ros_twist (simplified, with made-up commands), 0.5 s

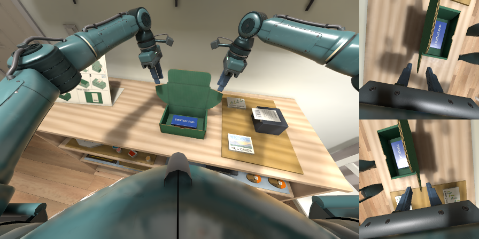R 546 -179 221, 2 19 -98, 98 -20 -2, 37. L 603 89 220, -6 -19 -98, -97 23 1, 37. Base. Head -1 49. Camera 107 -1 513, 65 -1 -76, -1 -100 0

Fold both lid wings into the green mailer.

right_twist: {linear: {x: 0.001, y: 0.003, z: -0.077}, angular: {x: 0.00, y: 0.03, z: 0.00}}
right_gripper: {position: 0.031}
left_twist: {linear: {x: -0.002, y: 0.001, z: -0.076}, angular: {x: 0.00, y: 0.02, z: 0.01}}
left_gripper: {position: 0.031}
cmd_vel: {linear: {x: 0.000, y: 0.000}, angular: {z: 0.000}}
head: {pan: 0.00, tilt: 0.00}
